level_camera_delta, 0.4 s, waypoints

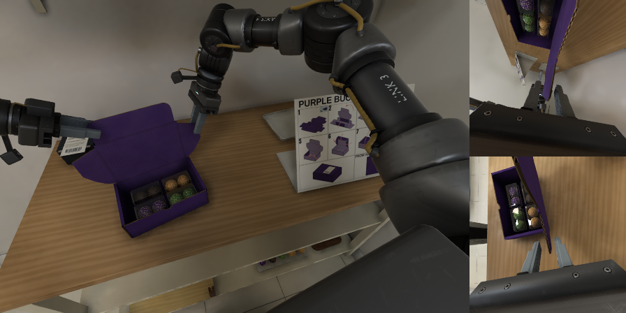R -121 398 513, -35 91 -20, -49 0 87, 28. L -336 313 392, 74 53 41, -49 0 87, 28. Base. Head -24 46. Camera 585, 0 72 69, 100 0 0

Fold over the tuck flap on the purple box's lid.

R501500500499499500472 L500500500500500500472 B500500499 E501500
